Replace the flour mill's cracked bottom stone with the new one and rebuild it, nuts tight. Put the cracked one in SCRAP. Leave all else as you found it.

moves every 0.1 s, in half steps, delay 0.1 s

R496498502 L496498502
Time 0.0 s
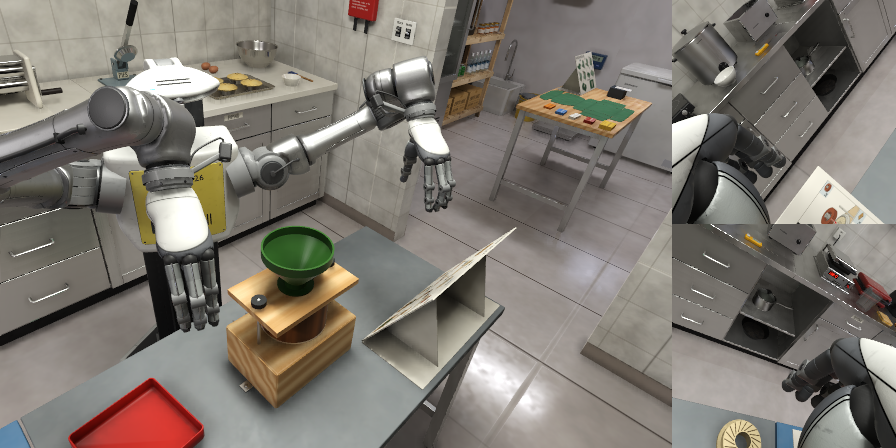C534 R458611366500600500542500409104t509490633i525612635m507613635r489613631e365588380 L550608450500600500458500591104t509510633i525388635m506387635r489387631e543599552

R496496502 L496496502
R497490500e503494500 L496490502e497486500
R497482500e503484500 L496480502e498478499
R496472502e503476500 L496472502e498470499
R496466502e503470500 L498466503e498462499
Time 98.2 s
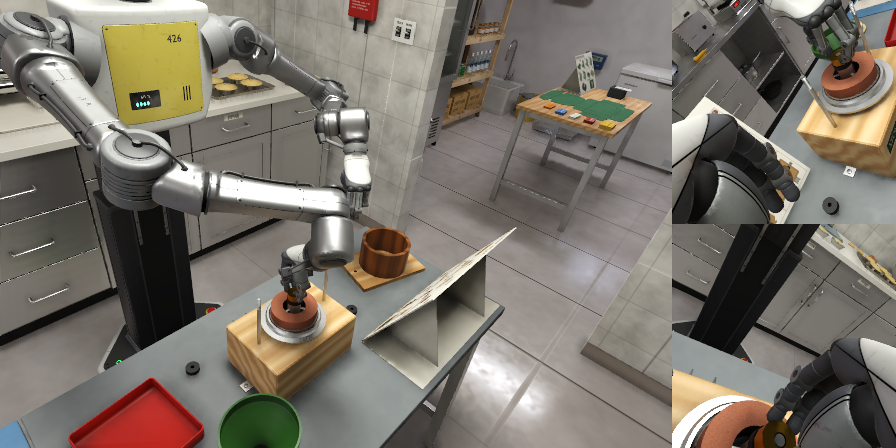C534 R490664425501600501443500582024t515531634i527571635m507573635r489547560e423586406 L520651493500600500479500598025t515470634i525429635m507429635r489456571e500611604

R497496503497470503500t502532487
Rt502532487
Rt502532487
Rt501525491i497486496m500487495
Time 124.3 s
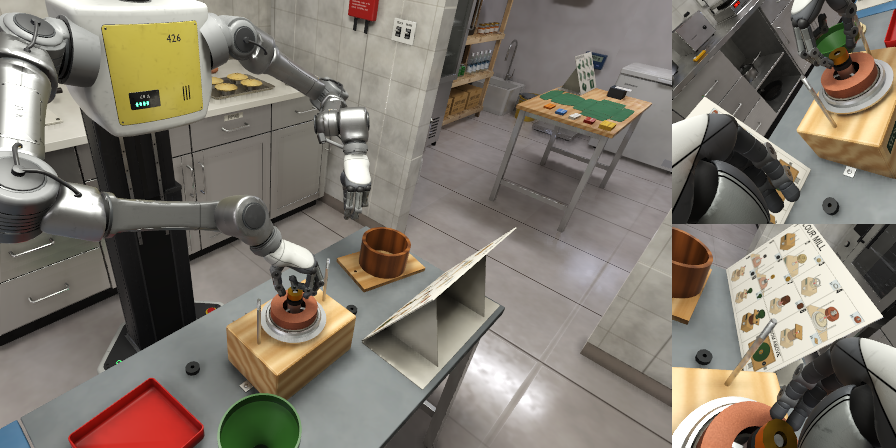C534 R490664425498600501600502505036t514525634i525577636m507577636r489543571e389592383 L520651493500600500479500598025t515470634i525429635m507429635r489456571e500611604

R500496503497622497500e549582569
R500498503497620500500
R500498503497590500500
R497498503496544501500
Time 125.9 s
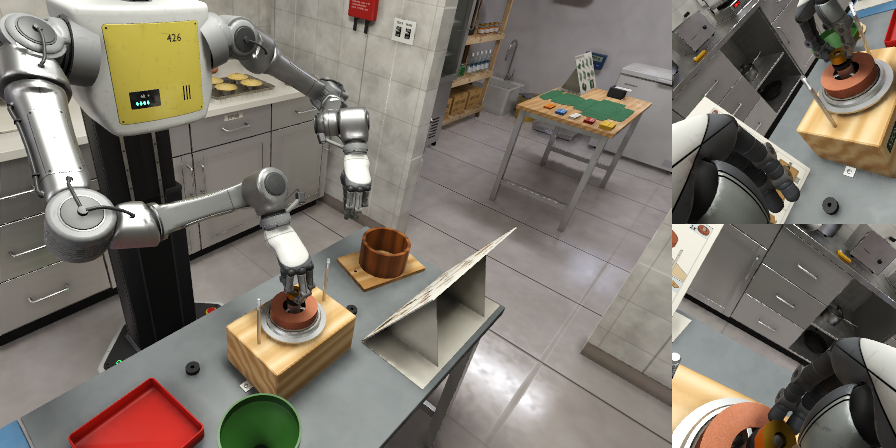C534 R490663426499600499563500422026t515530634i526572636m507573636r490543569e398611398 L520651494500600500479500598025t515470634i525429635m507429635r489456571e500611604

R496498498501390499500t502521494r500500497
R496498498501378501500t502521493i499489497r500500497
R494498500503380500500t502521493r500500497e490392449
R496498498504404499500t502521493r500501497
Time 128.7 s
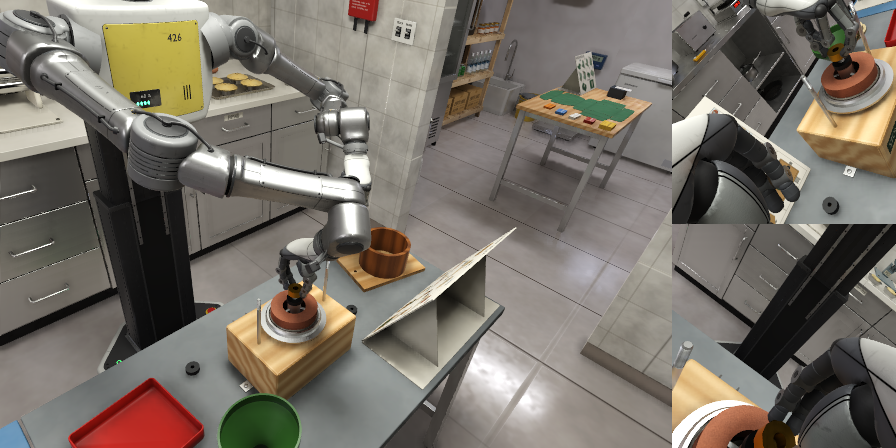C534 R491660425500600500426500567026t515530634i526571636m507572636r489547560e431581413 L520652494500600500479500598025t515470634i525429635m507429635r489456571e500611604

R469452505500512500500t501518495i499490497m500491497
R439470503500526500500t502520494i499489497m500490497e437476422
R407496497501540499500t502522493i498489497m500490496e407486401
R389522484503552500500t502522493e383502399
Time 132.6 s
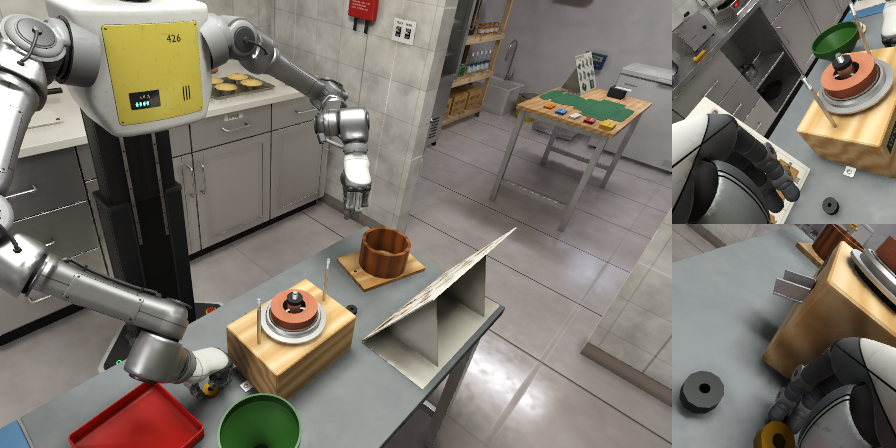C534 R448712395501600500569500572030t515528635i526574635m507574636r489547560e368603382 L520651493500600500479500598025t515470634i525429635m507429635r489456571e500611604

R497448503t499495500i500505500m500505500r501497507
R497426506500504500500r501497507e492438474
R501404516501508501500r500499506e491416470
R505386531501512501500r500500504
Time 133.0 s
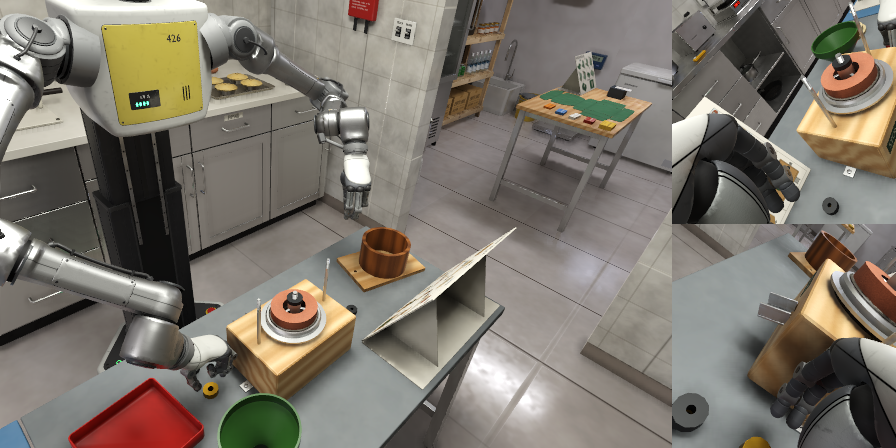C534 R448701396501600499570500572041t514522634i526579635m507579635r489543567e366593378 L520651493500600500479500598025t515470634i525429635m507429635r489456571e500611604

R510382548500516500500r500500503
R519384567500520500500e495426486
R532392580501522501500e486472494
R547404585503524500500
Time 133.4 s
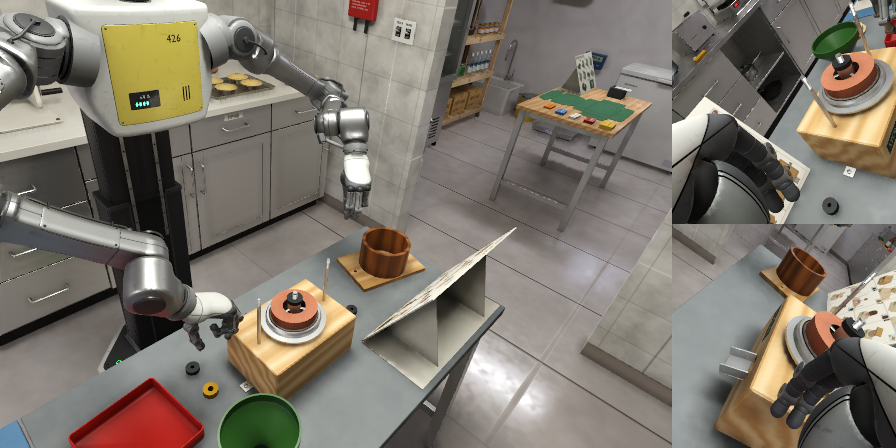C534 R451677405500600499577501563041t514522634i526579635m507579635r489543571e364574372 L520651493500600500479500598025t515470634i525429635m507429635r489456571e500611604

R566416581503524500500
R587430572501522499500
R605444555501522499500
R616464536501520499500
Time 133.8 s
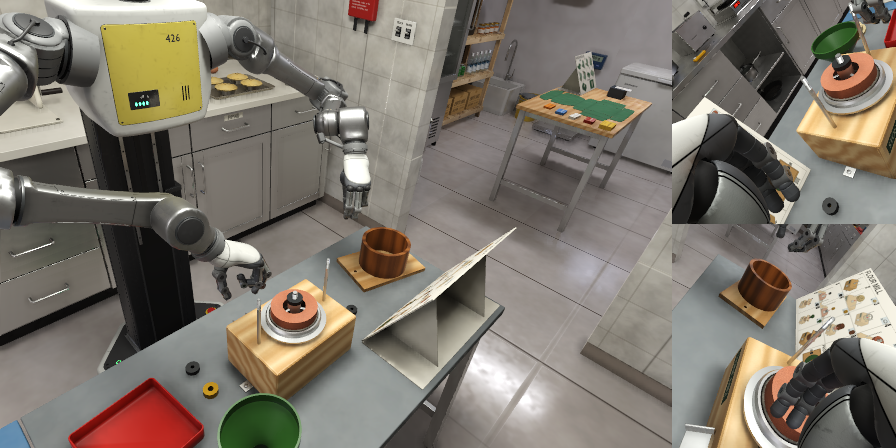C534 R464659421500600500587501550041t514522634i526579635m507579635r489543571e368578374 L519651493500600500479500598025t515470634i525429635m507429635r489456571e500611604

R613486517499516499500
R586514504499512499500
R551534496
R520544495500504497500
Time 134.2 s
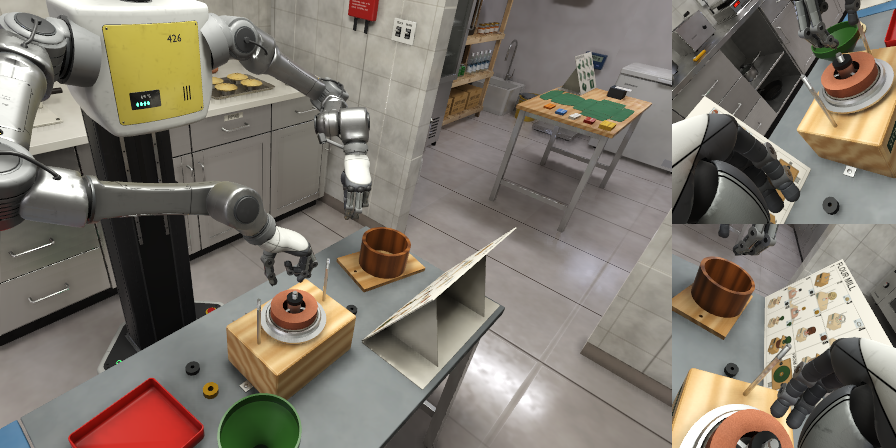C534 R487656426499600500592501539041t514522634i526579635m507579635r489543571e387582379 L520652493500600500479500598025t515470634i525429635m507429635r489456571e500611604

R502544496e508528512
R496542498e504526510
R499534499
R497520500
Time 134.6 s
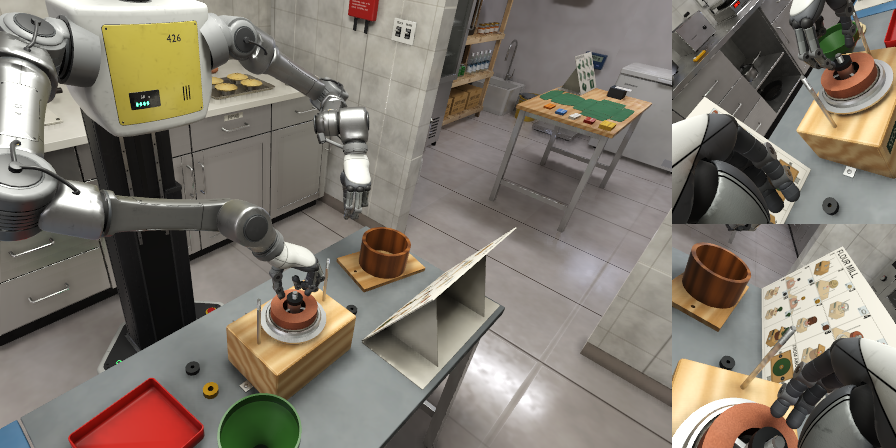C534 R490665425500600500593500537041t514522634i526579635m507579635r489543571e389588382 L520651493500600500479500598025t515470634i525429635m507429635r489456571e500611604

hold
hold
hold
R497498500
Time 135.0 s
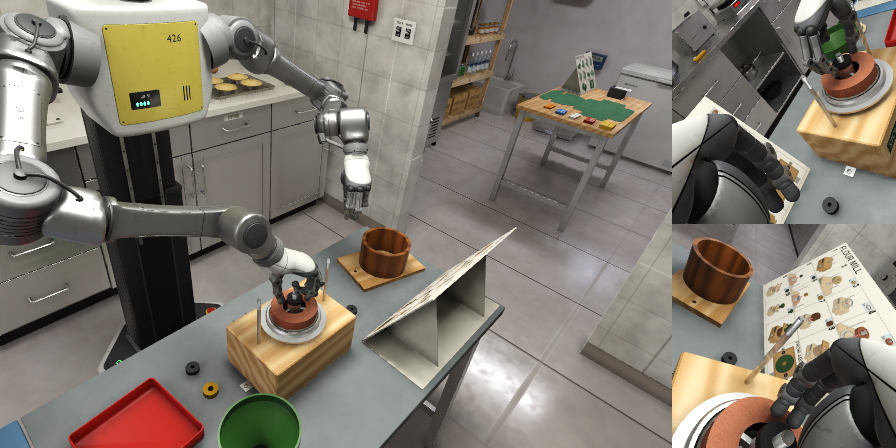C534 R490667425500600500593500537041t514522634i526579635m507579635r489543571e389590383 L520651493500600500479500598025t515470634i525429635m507429635r489456571e500611604

Rt501503500i500498500m500498500
Rt501506500i500495500m500495500
Rt501506500i500495500m500495500
Rt501506500i500495500m500495500
Rt501505500i500495500m500494500
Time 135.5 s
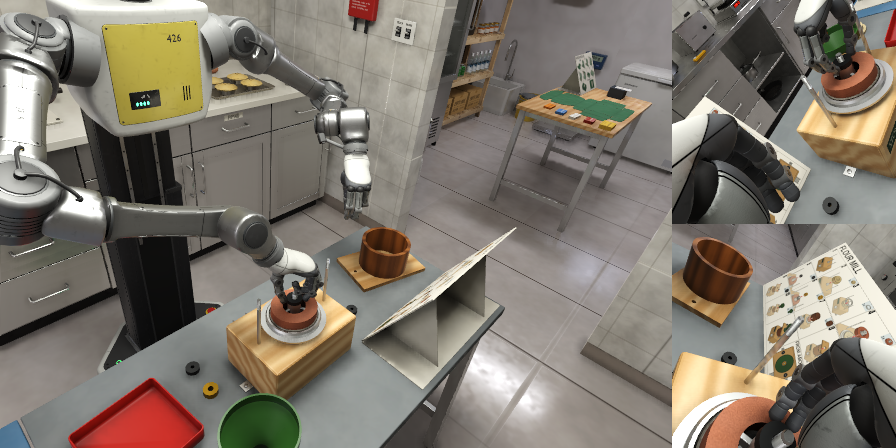C534 R490667425500600500593500537032t515527635i526574635m507575636r489543571e389590383 L520651493500600500479500598025t515470634i525429635m507429635r489456571e500611604

Rt500501500i500499500m500499500
R497498500t501507498i499497499m500496498r500500499
Rt501514496i499494498m500493497r500500497
Rt502519495i499492498m499491497
Rt501518495i499492498r500500497
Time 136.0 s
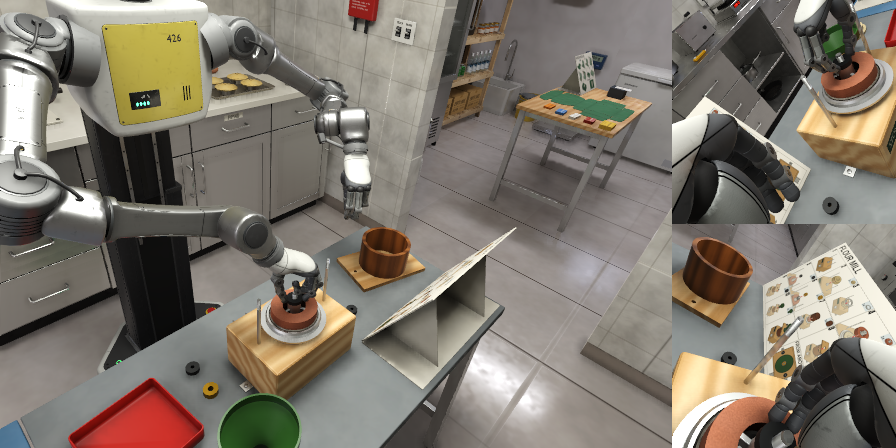C534 R490667425500600500593500537028t515529634i526573635m507574635r489543569e389590383 L520651493500600500479500598025t515470634i525429635m507429635r489456571e500611604

R497492500t501518495i499491498m500491497r500500497
R497474500t501517496r500500497
R497456500t501516495m500490496r500500497
R496446501t501517495r500501497
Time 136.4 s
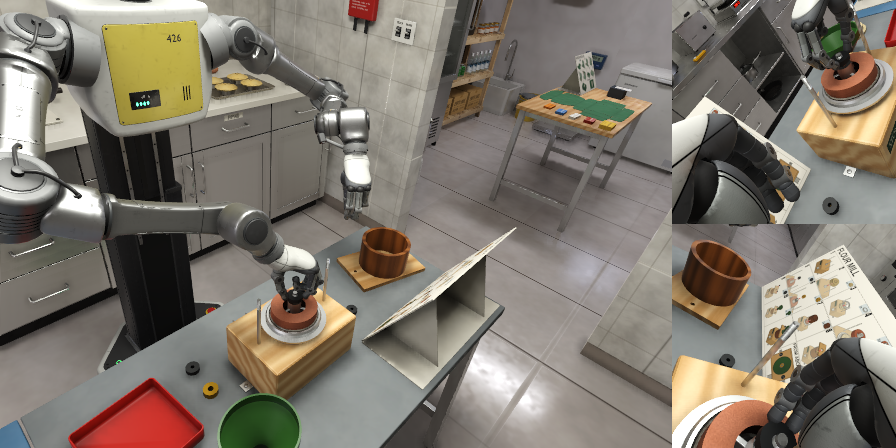C534 R490664425500600500593500537027t515530634i526571635m507574636r489543565e389589382 L520651493500600500479500598025t515470634i525429635m507429635r489456571e500611604

R493442501500502500500t501517495i498493498r500501497
R479446504500504500500t501517495
R457458504500506500500t501517495r500501498
R425480502500510500500t501517495
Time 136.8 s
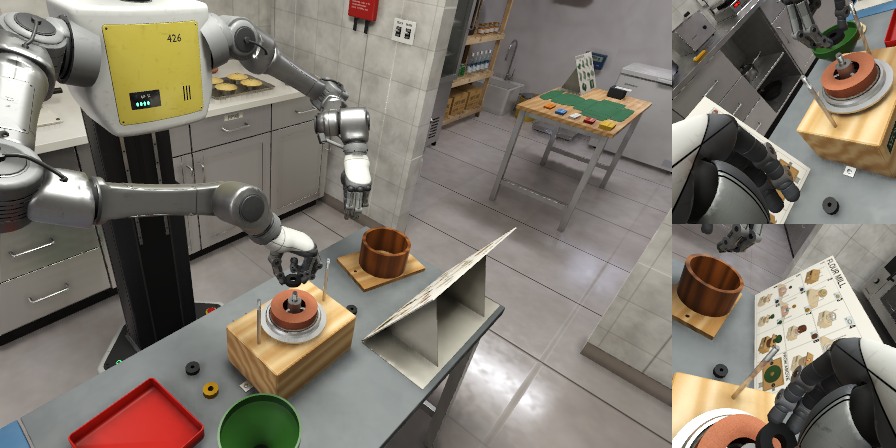C534 R487653426500600500594500535027t515530634i526571635m506574635r489544562e387583380 L520652493500600500479500598025t515470634i525429635m507429635r489456571e500611604

R397504493501514501500t501517495r500501499
R385530477501518501500t501517495r500502499
R391548460501522501500t501517495
R405566444500526500500t500517495e395540503
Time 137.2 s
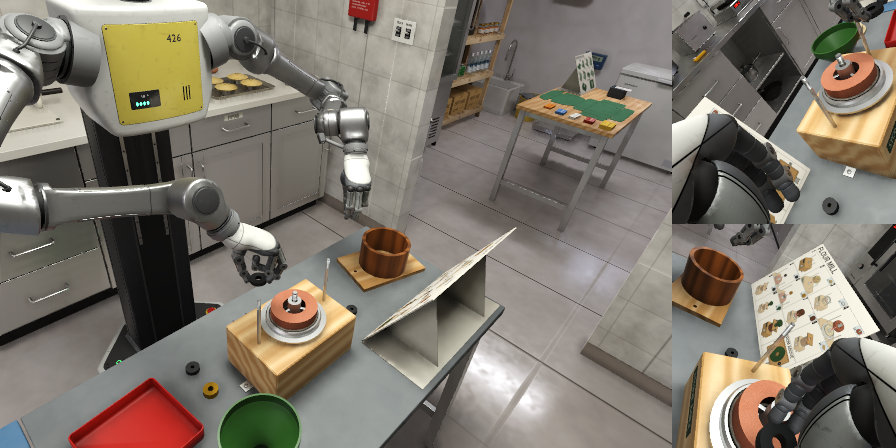C534 R467655423500600500597500524026t515530634i526571635m506574635r489546560e369586376 L520651493500600500479500598025t515470634i525429635m507429635r489456571e500611604

R421578434500526500500t500517495
R438590429500526500500t500517495
R453596427500526500500t500517495m500490497
R465604431499524501500t500517496
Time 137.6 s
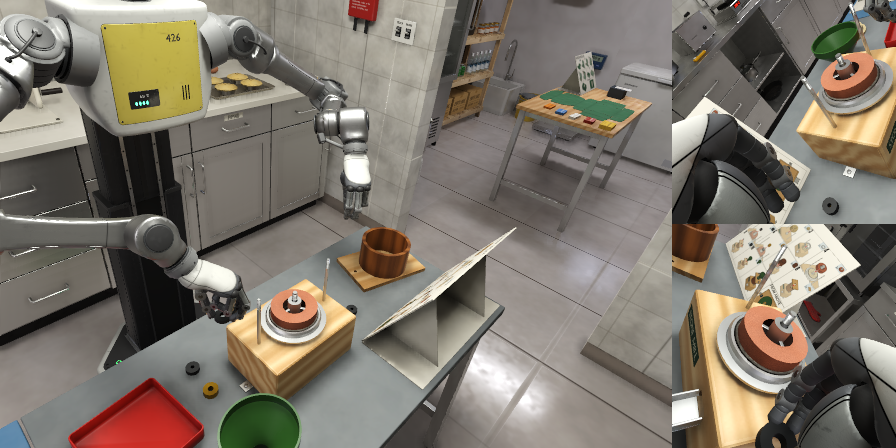C534 R452672409500600501600500505026t515530634i526571635m506574635r489547560e348595378 L520651493500600500479500598025t515470634i525429635m507429635r489456571e500611604

R476610440499522501500t500517496
R486612456500520500500t500516496
R492608471499516499500t500516495
R498584486499512499500t500516495e509560536
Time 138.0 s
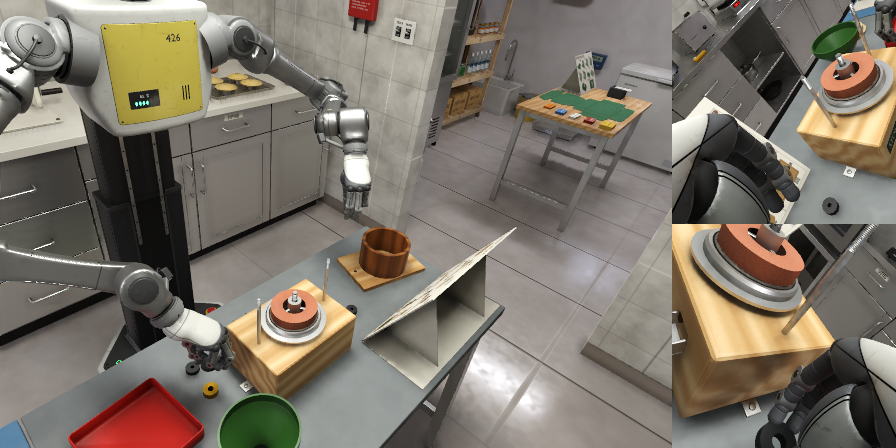C534 R448695397499600501600501490026t515530634i526571635m506574636r489547560e343609384 L520651493500600500479500598025t515470634i525429635m507429635r489456571e500611604

R499556496t500516495
R500526500t499516495
Rt499516496
R499500501t499516496
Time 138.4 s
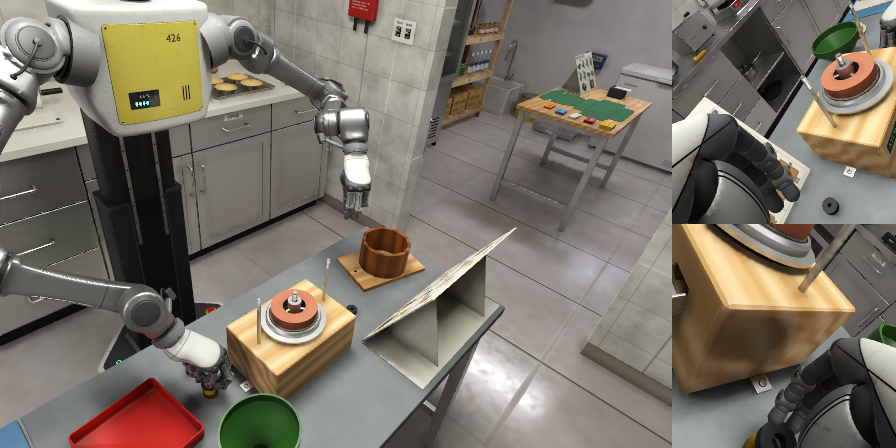C534 R448706396500600501599500486026t515530634i525570635m506574636r489547560e344617390 L520651493500600500479500598025t515470634i525429635m507429635r489456571e500611604

Rt499516496
Rt499516496i499495499
Rt499516495
R500498500t499516495
